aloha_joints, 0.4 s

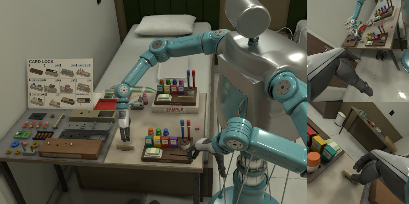R joints 84 39 -106 67 127 -40 -59, 562 -213 880, -1 1 -100, 42 91 0, 16, tips 15 32 124, 24 62 125, 7 63 125. L joints 44 75 -21 118 104 -77 -26, 395 305 1102, 1 0 -100, -47 88 -1, 96, tips 15 12 123, 21 -106 124, 4 -106 125. Torso joints 348. Base. Camera 728 971 1854, -21 -80 -55, -95 31 -9
[0.763, 1.316, -0.367, 2.058, 1.820, -1.352, -0.452, 1.00, 0.015, 0.012, 0.123, 0.021, -0.106, 0.124, 0.004, -0.106, 0.125, 1.470, 0.689, -1.855, 1.166, 2.211, -0.697, -1.037, 0.16, 0.015, 0.032, 0.124, 0.024, 0.062, 0.125, 0.007, 0.063, 0.125, 0.348, 0.000, 0.000, 0.000]

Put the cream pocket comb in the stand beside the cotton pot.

[0.760, 1.317, -0.367, 2.057, 1.821, -1.350, -0.454, 1.00, 0.015, 0.012, 0.123, 0.021, -0.106, 0.124, 0.004, -0.106, 0.125, 1.418, 0.615, -1.831, 1.027, 2.223, -0.686, -1.066, 0.17, 0.015, 0.032, 0.124, 0.024, 0.062, 0.125, 0.006, 0.063, 0.125, 0.348, 0.000, 0.000, 0.000]
